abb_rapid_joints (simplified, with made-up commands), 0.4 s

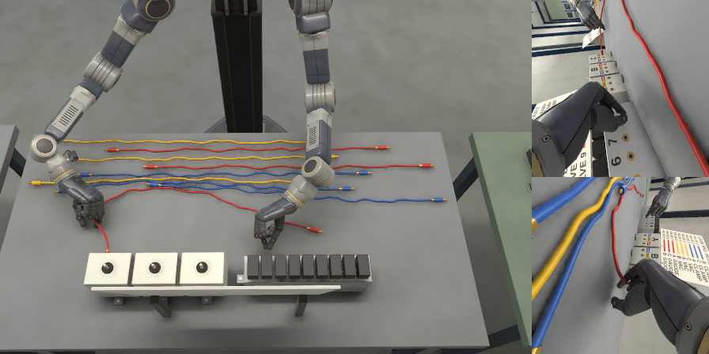R joints 66 44 -52 59 89 -67 -135, 584 -408 20, 73 -6 -68, 12 99 4, 10, tips 15 29 124, 15 64 125, 7 44 74, -9 40 66, -21 39 60. L joints 15 33 -22 68 61 -54 -121, 662 92 50, 81 -9 -58, 8 100 -4, 0, tips 15 -41 124, 17 -52 125, 6 -43 73, -10 -40 64, -21 -39 58. Torso joints 607. Base. Camera 1076 81 1202, -47 1 -88, 1 100 0
T_ROB_R: MoveAbsJ [65.8,43.9,-51.5,58.9,89.0,-67.4,-134.9], v10, fine, tool0;
T_ROB_R: g_MoveTo 10.3;
T_ROB_R: Set_thumb [14.9,29.0,124.1];
T_ROB_R: Set_index [15.0,64.5,125.4];
T_ROB_R: Set_middle [6.6,44.1,74.4];
T_ROB_R: Set_ring [-9.5,40.3,65.6];
T_ROB_R: Set_little [-20.9,39.2,59.7];
T_ROB_L: MoveAbsJ [15.1,32.5,-21.8,68.3,60.7,-54.3,-120.8], v10, fine, tool0;
T_ROB_L: g_MoveTo 0.0;
T_ROB_L: Set_thumb [15.1,-41.1,124.2];
T_ROB_L: Set_index [16.6,-51.6,125.5];
T_ROB_L: Set_middle [5.9,-43.5,72.7];
T_ROB_L: Set_ring [-9.8,-39.8,64.4];
T_ROB_L: Set_little [-21.1,-39.3,58.3];
Set_torso [607.3];
Set_base [0.0,0.0,0.0];

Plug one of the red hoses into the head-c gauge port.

T_ROB_R: MoveAbsJ [65.8,43.9,-51.5,58.9,89.0,-67.5,-134.9], v10, fine, tool0;
T_ROB_R: g_MoveTo 9.8;
T_ROB_R: Set_thumb [14.8,29.1,124.1];
T_ROB_R: Set_index [15.0,64.4,126.1];
T_ROB_R: Set_middle [6.5,44.1,74.5];
T_ROB_R: Set_little [-20.7,39.2,59.8];
T_ROB_L: MoveAbsJ [15.3,31.6,-22.0,72.8,56.9,-54.7,-115.2], v50, fine, tool0;
T_ROB_L: g_MoveTo 7.5;
T_ROB_L: Set_thumb [15.1,-30.6,124.1];
T_ROB_L: Set_index [15.6,-63.1,125.2];
T_ROB_L: Set_middle [5.9,-43.4,74.6];
T_ROB_L: Set_ring [-9.8,-39.9,66.4];
T_ROB_L: Set_little [-21.1,-39.3,59.3];
Set_base [0.1,0.0,0.0];
